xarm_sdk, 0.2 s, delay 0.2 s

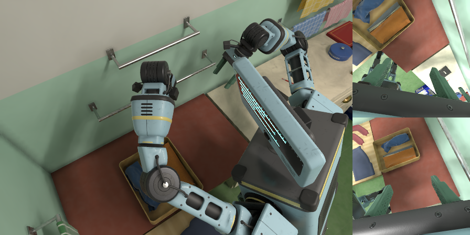R 402 -186 446, 29 50 -82, 86 -52 -1, 80. L 484 65 489, -3 -24 -97, 28 -94 22, 80. Base. Camera 142 491 1220, 33 -45 -83, -83 -56 -3
right.set_servo_cartesian([401.5, -185.5, 446.0, -179.5, -35.2, 58.6])
right.set_gripper_position(617)
left.set_servo_cartesian([483.9, 64.5, 489.1, 167.4, 5.6, 15.4])
left.set_gripper_position(622)
base.move(0.0, 0.0, 0.0)

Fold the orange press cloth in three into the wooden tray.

right.set_servo_cartesian([395.6, -194.2, 458.2, -179.7, -35.4, 58.5])
left.set_servo_cartesian([490.3, 61.0, 502.9, 167.6, 5.3, 14.7])
